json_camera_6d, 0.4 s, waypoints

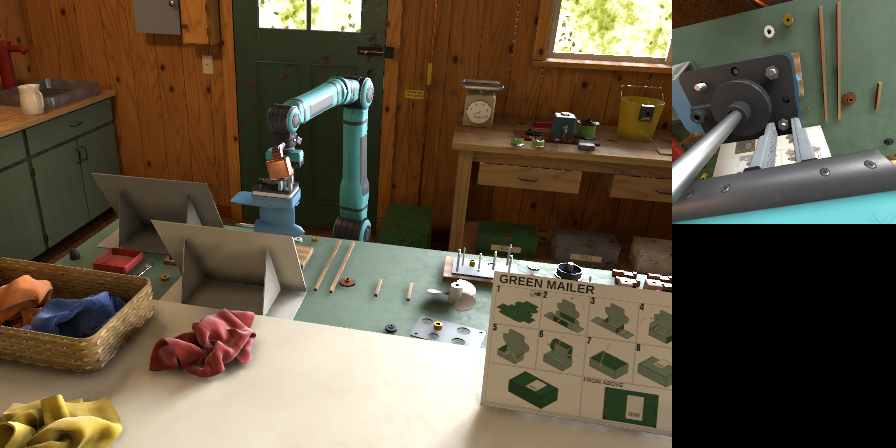R -164 -121 1917, -2 91 41, 98 9 -16, 21. Base. Camera 967, 2 -91 -41
{"arm": {"position": [-0.164, -0.121, 1.917], "rotation": [0.181, -0.400, 0.898, 0.983, 0.088, -0.159], "gripper": 0.021}, "base": [0.000, 0.000, 0.000]}

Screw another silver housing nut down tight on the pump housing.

{"arm": {"position": [-0.160, -0.121, 1.918], "rotation": [-0.676, -0.312, 0.667, 0.736, -0.265, 0.623], "gripper": 0.017}, "base": [0.000, 0.000, 0.000]}
